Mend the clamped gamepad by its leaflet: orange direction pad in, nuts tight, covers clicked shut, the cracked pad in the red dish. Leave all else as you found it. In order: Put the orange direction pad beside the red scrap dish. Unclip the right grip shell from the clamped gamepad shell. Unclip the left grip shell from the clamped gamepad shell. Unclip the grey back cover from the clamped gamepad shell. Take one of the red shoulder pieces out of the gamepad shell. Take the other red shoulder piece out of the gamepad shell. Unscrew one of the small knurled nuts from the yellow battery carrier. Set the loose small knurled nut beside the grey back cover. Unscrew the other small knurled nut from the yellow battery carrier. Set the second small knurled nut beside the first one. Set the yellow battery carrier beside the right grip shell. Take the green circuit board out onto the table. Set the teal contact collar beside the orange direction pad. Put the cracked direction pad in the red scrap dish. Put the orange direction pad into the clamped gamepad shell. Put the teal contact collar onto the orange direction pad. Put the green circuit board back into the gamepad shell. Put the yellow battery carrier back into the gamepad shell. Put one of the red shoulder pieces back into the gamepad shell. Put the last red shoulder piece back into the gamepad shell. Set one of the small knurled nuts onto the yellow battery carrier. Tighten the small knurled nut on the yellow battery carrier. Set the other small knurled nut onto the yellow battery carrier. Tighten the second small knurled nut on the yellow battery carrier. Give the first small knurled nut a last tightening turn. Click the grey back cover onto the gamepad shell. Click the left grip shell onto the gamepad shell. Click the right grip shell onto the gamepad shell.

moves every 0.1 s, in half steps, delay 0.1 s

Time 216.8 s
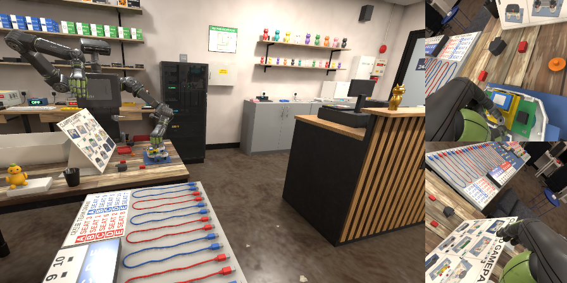C519 R322537531499600500542501409096t515488623i521606624m504606625r487607622l472604602e237471547 L419612537500600501532499595001t515465624i516440624m507456573r490460565l479461559e407572628

L496496506497408499500t501496499i500504499m499500500r499500500l500501500e488530532
L497496503497402499500t502489497i502511497m500500497r500500497l500500497
L496496501498400501500t502486495i502514495l501500497
L496496501498398501500t502488496i502512496
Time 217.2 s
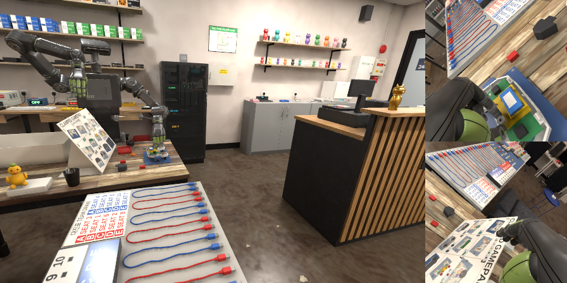C519 R322537531499600500542500409096t515488623i521606624m504606625r487607622l472604602e237471547 L419612538500600502465498594001t515464624i516440625m506456572r490460564l479461558e405577634

L496496501500426500500t501495498i501505498m499500500r500500501l500500501
L498496501499470498500t500501500i500498500m500500502
L500496500502526499500t500503500i499496500m500500502r500500502
L504496501502574499500i499496500l500500501
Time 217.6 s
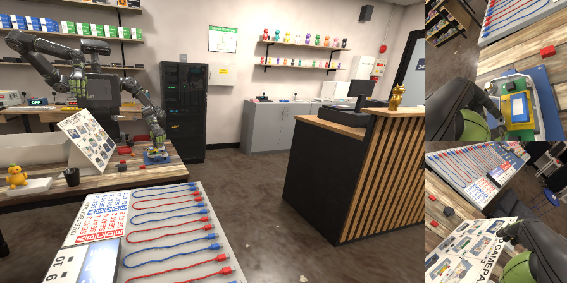C519 R322537531499600500542501409096t515488623i521606624m504606625r487607622l472604602e237471547 L419612538499600501432499573003t514466624i516440625m506456572r490460564l478461558e399582629

L506498500500596500500
L503498497500598500500t501502501i500498501m500500501r500500501l501500501
L499496496500598500500t501499500i500500501
L494496496501598502500t502493499i501505499m500500499r500499499l501500499
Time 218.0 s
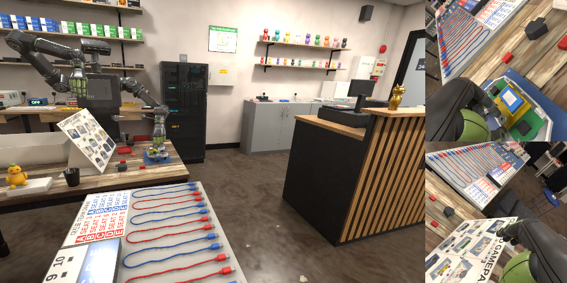C519 R322537531499600500542500409096t515488623i521606624m504606625r487607622l472604602e237471547 L420612537500600502494498600007t515468624i515436625m507456574r490460566l479461559e406575634

L493496498501576502500t501488497i501511497m500500497r500500497l500500497
L493496498500536500500t501486496i502513496r500500497l501500497
L494496502499486498500t501487496m500500497r500500497
L495498504498440501500i502510497m500500497r500500497l501499498
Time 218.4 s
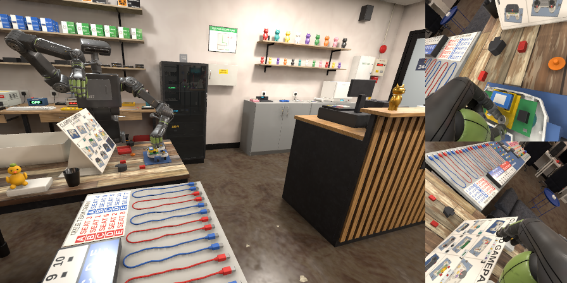C519 R322537531499600500542501409096t515488623i521606624m504606625r487607622l472604602e237471547 L419611536500600502534498594000t514463623i516442624m507456571r490460563l479461557e408571628

L496498506498412501500t503487496i502510497m500500497l500500498e489526535
L493496504498402501500i502511496m500500497r500500497l500500498
L492498503497400499500t504490497i501510497m500500497l500500498
L494498500499398498500t504493498i500507498m500500497r500499497l500499498
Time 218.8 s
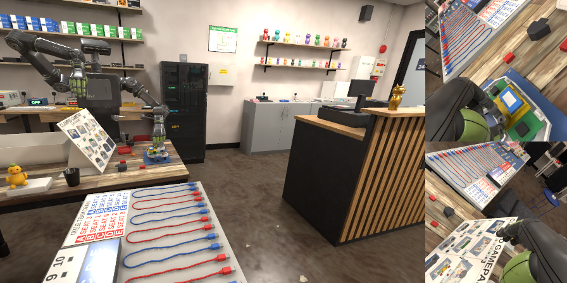C519 R322537531499600500542500409096t515488623i521606624m504606625r487607622l472604602e237471547 L419612538499600502473498596000t513462623i517441625m507456567r490460560l479460554e406575634

L494496500498412501500t502496499i500504499m500500499r500500499l500500499
L496496501497450499500t501499500i501500500m500500501r500500501l500500501
L498498501499500498500t500501500i500498500m500500502
L503498501502554499500t500503500i500496500
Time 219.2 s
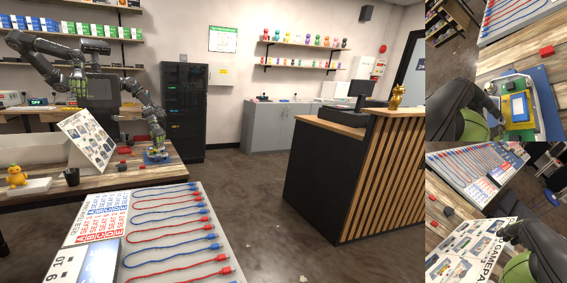C519 R322537531499600500542500409096t515488623i521606624m504606625r487607622l472604602e237471547 L419612538499600501431498573000t513463624i516440625m507456566r490460559l479460553e400581630

L504498501502588499500
L506496498500598500500
L503496495498598501500t501501500i500503500m500500502r500500502l500500501
L497496497500598500500
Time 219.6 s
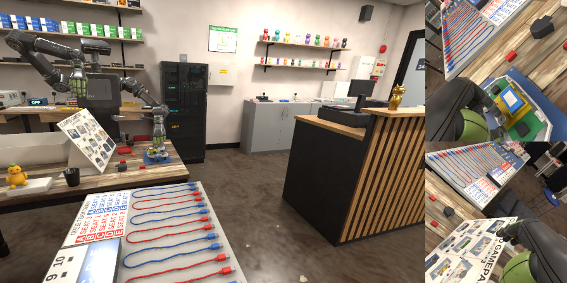C519 R322537531499600500542500409096t515488623i521606624m504606625r487607622l472604602e237471547 L420612537500600502487498599005t513466624i516437625m507456568r490460560l478460554e406575634

L493496498500588500500t502501501i499502501m499500506r500500506l500501505
L493496498498552501500t502497500i499500500
L494496500498508501500t502491498i500505498m500500502r500499501l501500502
L496498506500458500500t501500500i500501500m500500502r500500501l501500501
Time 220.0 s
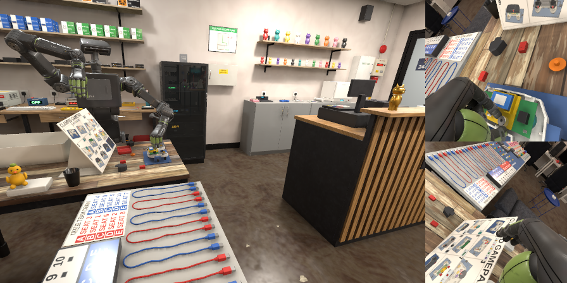C519 R322537531499600500542501409096t515488623i521606624m504606625r487607622l472604602e237471547 L419611536500600501535499594003t514466624i515439625m506456573r490460565l478461559e408570628

L496498506499422498500e483538531
L495496504497406499500t501503501i500500501
L497498503498400501500l500500501e468544505
L499498503500398500500t501501500
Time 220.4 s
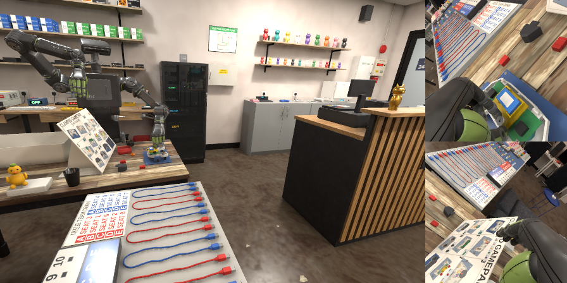C519 R322537531499600500542500409096t515488623i521606624m504606625r487607622l472604602e237471547 L419612537500600501480499598005t515467624i515439626m506456574r490460566l479461559e405576633

L496498501499400498500t500504500i499497500
L499496503499434498500i499496499
L499496504499482498500i499495499
L503498501502536499500
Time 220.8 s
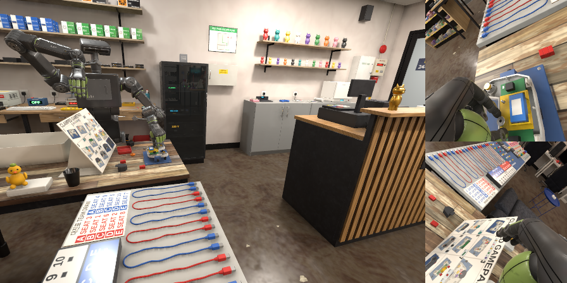C519 R322537531499600500542501409096t515488623i521606624m504606625r487607622l472604602e237471547 L419612538499600501430498572009t514470624i515436625m506456575r490460566l479461560e398583629

L504500501502578499500t501502500i500499500
L506498500500598500500
L503496497500600500500t500498500i500502501
L498496494500600500500t500495499i500502500m500500499
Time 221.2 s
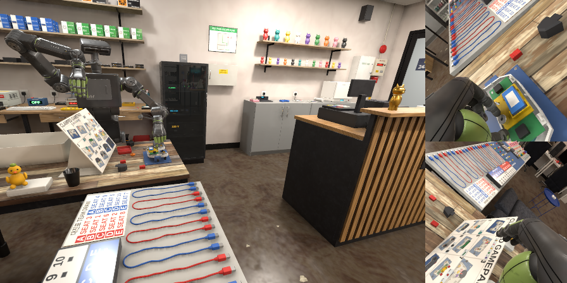C519 R322537532499600500542500409096t515488623i521606624m504606625r487607622l472604602e237471547 L420612538500600502479498598011t515472624i515435625m506456575r490460566l479461560e404578633

L492498496500600500500t500489498i501507498m500500497r500499498l500500498
L493498498500568500500t501485496i502512496r500500497
L494496500498524501500t501485496i502513496m500500497l501500497
L494496502498472501500m500500497r500500497
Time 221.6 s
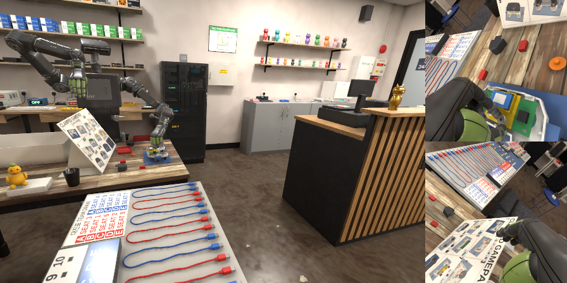C519 R322537531499600500542501409096t515488623i521606624m504606625r487607622l472604602e237471547 L419612536501600502536498593000t515464623i516441624m506456572r490460564l479461558e407571628

L495496504500428500500m500500497r500500497l501499497
L496496506499408498500t504487496i502510497m500500497e488528532
L495496504497402499500i502511496m500500497r500500497l500500498
L494496502497398499500i502512496m500500497l500500498
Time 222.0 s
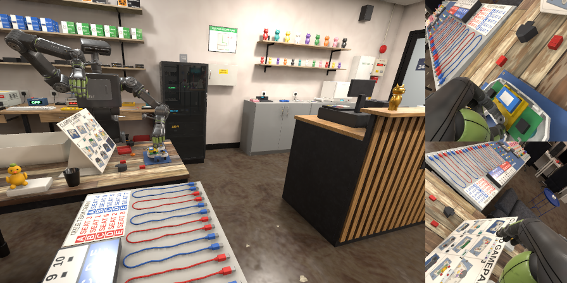C519 R322537531499600500542500409096t515488623i521606624m504606625r487607622l472604602e237471547 L419612537500600502486498599000t513462623i516441624m506456568r491460561l479460555e406575633

L494496500497396499500t504491497i501510497
L494494502497422499500t502495499i500504499
L496494501497464499500t500499500i500499500m500500502r500500501l500500501
L498496501t500502500i500497500m500500502
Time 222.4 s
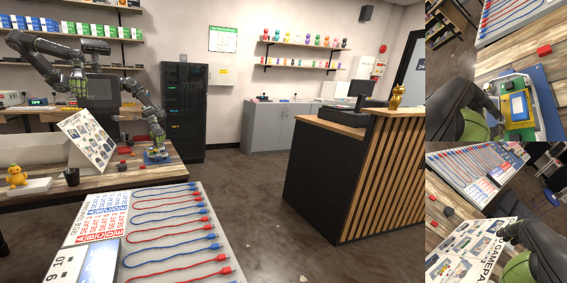C519 R322537531499600500542500409096t515488623i521606624m504606625r487607622l472604602e237471547 L419612538499600502431498573000t513463624i516440625m507456566r491460559l479460553e400581630

Lt500503500i500497500
hold
Li500499500
Lt501504500m500500502r500500502l500500502
L500498500500526500500t502504500i500499500m500501503r499499504l500500503
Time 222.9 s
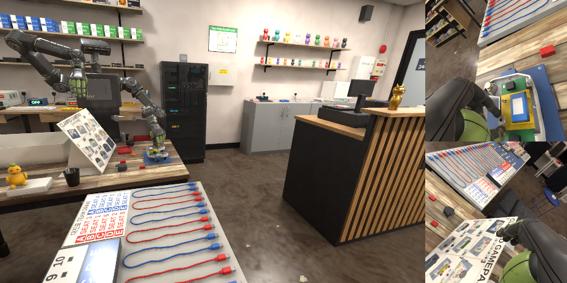C519 R322537531499600500542500409096t515488623i521606624m504606625r487607622l472604602e237471547 L419612538499600501430499572004t513466624i516437625m507456568r491460560l479460554e399582629

L504498499500568500500t502504501i499498501m500501504
L506498500502592499500t501503501m500501503r499499503
L506496498500598500500m500500502r500500502l500500502
L499498496501600502500t501496499i500502499m500499502r500500502l500501502
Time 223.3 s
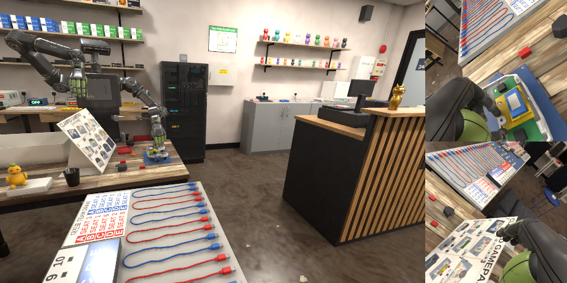C519 R322537531499600500542500409096t515488623i521606624m504606625r487607622l472604602e237471547 L419612538500600502465498594009t515470624i515436625m507457572r490459564l478460557e404577633

L495498497500598500500t501490498i501508498m500499500r500501500l501501501
L491496499500578500500t502487497i502511497m500500497r500500497l501500497
L493496498498540501500t501486496i502513496l501499497
L494496502498492501500m500500497r500500497
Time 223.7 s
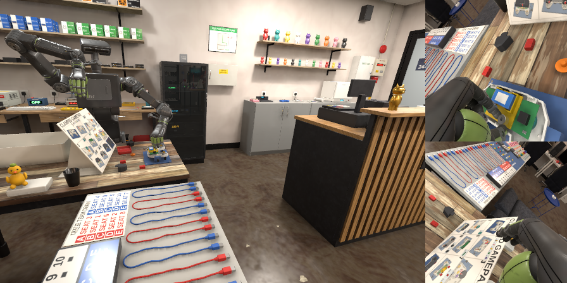C519 R322537531499600500542500409096t515488623i521606624m504606625r487607622l472604602e237471547 L419612537501600502531498595000t515464623i516440624m507457572r490460564l479461558e408571629

L495496504500444500500t502488496i502510497m500500497r500500497l501500498
L496496506500414500500t503488496i502510497m500500497l500500498e491526535
L493496504497404499500t504488496i502511496m500500497r500500497l500500498
L492498503497400499500i501512496m500500497r500499497l500500498
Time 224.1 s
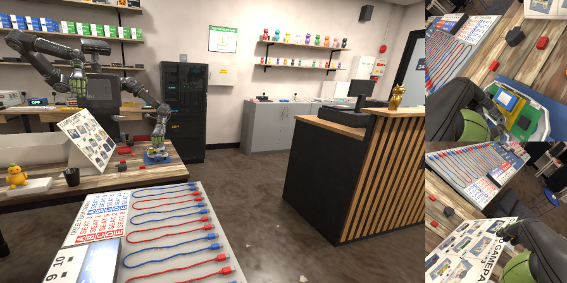C519 R322537531499600500542500409096t515488623i521606624m504606625r487607622l472604602e237471547 L419612537500600502501498600000t513462623i516441624m507457568r490460561l479460555e407573633

L492496501498396501500m500500497l500499498
L494496500498408501500t503493498i501508498m500500499r500500499l500500499
L496496501499446498500t501498500i501501500m500500501r500501501l500500501
L498496501499496498500t500501500i500498500m500500502
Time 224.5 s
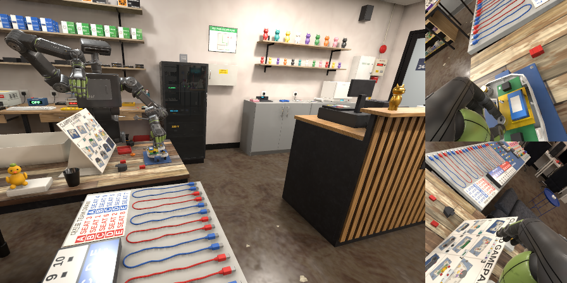C519 R322537531499600500542500409096t515488623i521606624m504606625r487607622l472604602e237471547 L419612538498600502436498577000t513463623i516442624m507457565r490459558l478459553e401580630

L502498499499550498500t500502500i500496500
L504498501500586500500
L504498499500596500500i500499500
L501496497500598500500t501500500i500503500m500500501r500500501l500500501
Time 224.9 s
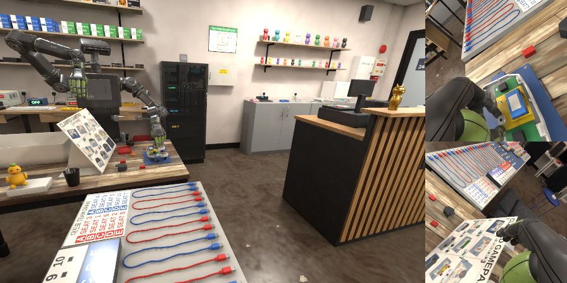C519 R322537531499600500542500409096t515488623i521606624m504606625r487607622l472604602e237471547 L419612538499600502459498591003t513465623i516438625m507457567r490460559l478460554e404577633

L497496497500598500500t501501500i500503500m500500502r500500502
L492496496500592500500t502502501i499501501m499500508r500500507l501501506
L491496499498558501500t502498500i500501500m499500506r500500505l501501505
L494496502497512499500t502491498i501507497m499500502r500499502l501500502
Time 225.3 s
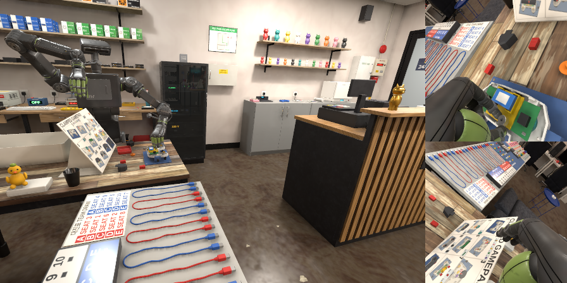C519 R322537531499600500542500409096t515488623i521606624m504606625r487607622l472604602e237471547 L419612537500600502528498596003t514466623i516440625m507457569r490460562l478460556e408570629

L497498505499462498500t502487496i502511496m500500497r500500497l500500497
L496498506500424500500t501493499i500505499r500500497l501500497e488530532
L495496504498406501500t502493498i501506498m500500497r500500497l501500498
L494496502498402501500t502492498i501509497m500500497r500500497l501499498
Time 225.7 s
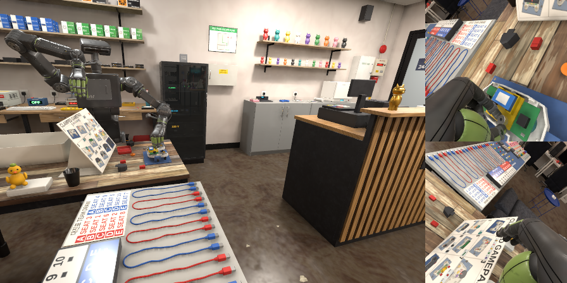C519 R322537531499600500542500409096t515488623i521606624m504606625r487607622l472604602e237471547 L419612537500600502509498600000t514463623i516441625m506457571r490460562l479461556e407573632

L494498500500398500500t502494498i501507497m500500497l500500498
L496496499499398498500t502495499i501505499l500500498
L496496501497430499500t501498500i500502500m500500501r500499500l500501500
Lt501500500i500499500r500500501l500500502
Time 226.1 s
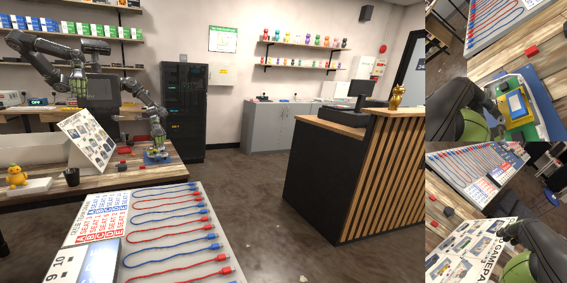C519 R322537531499600500542500409096t515488623i521606624m504606625r487607622l472604602e237471547 L419612538499600502439497580000t514464624i516441624m506457567r491460560l479460554e401580631

L499496503t501502500i500497500l500500502
Lt501503500i500496500r500500501
hold
Lt500503500i499499500m500500501r500500501
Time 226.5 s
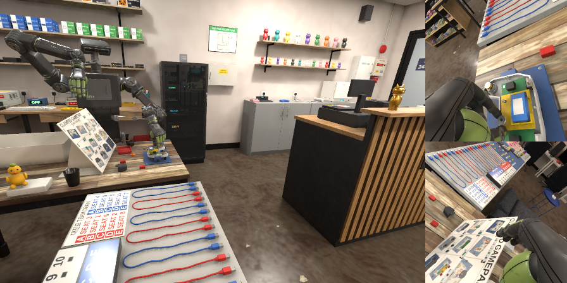C519 R322537531499600500542500409096t515488623i521606624m504606625r487607622l472604602e237471547 L419612538499600501430498572004t514466624i516438625m506456569r491460561l479461556e400581629

L497496499501502497500m500500502r500500502l500500502
L500498500501536497500t501502500m500500502r499500503
L502500499502580499500m500500502r499500503
L503498501500600500500m500500502l500500502
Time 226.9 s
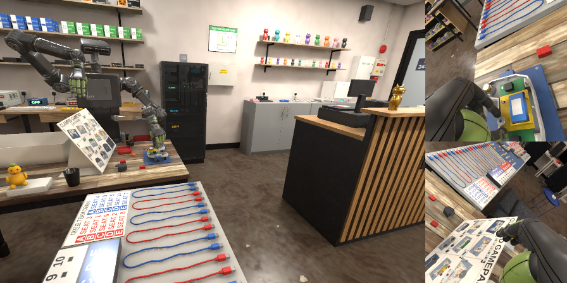C519 R322537531499600500542501409096t515488623i521606624m504606625r487607622l472604602e237471547 L419612538500600502438498579007t514469624i515437625m506457571r490460563l479461557e401580630

L495498497499602503500i500499500m500500503r500500502
L492496496498574501500t500496500i500503500
L493496498498534501500
L496496501
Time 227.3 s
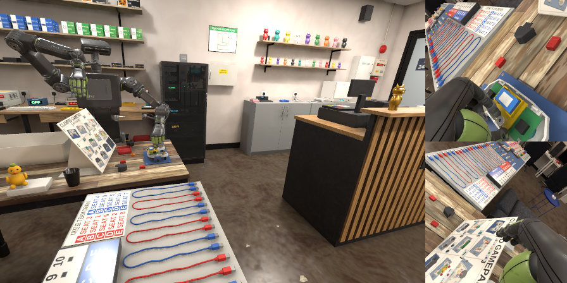C519 R322537531499600500542500409096t515488623i521606624m504606625r487607622l472604602e237471547 L419612537500600501501499600007t515469624i515437625m506457573r490460566l478461559e407573633

Lt500501500i500504500
Lt501494498i501506498
Lt502482494i503516494m500500497r500499498l501500498
Lt503471488i505525488r500500497
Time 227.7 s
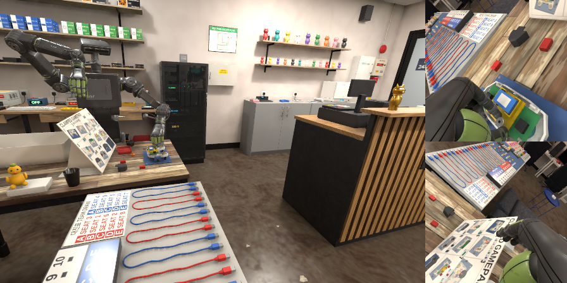C519 R322537531499600500542500409096t515488623i521606624m504606625r487607622l472604602e237471547 L418611537500600501504499600004t515467624i516440625m506457574r490460566l478461559e407573633

Lt503471487i505526487m500500497l501500497
L496498501500476500500i505527487m500500497r500500497
L496496501500438500500m500500497r500500497l501500498
L496494501499414498500m500500497l500500498
